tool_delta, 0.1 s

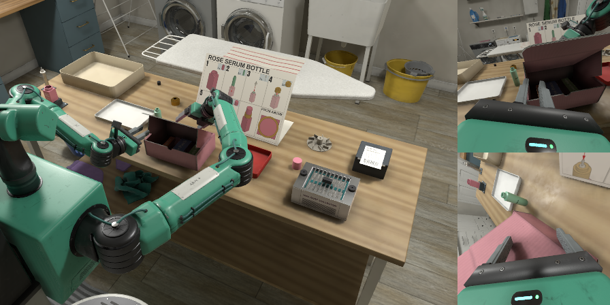R -167 940 1289, -63 70 32, 77 58 25, 95. L -329 895 1179, 51 18 84, 79 30 -54, 22. Base. Camera 1045, 0 65 76, 100 1 0

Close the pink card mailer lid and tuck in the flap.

R500500500500500500500 L512507485498520526500 B500500500
